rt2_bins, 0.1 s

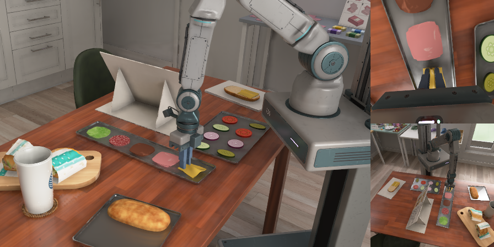R 446 -20 18, 0 0 -100, -78 -63 0, 12. Base. Camera 700 1059 717, -20 -87 -45, -98 20 5

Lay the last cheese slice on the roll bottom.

0 128 128 128 128 128 130 234 128 128 128
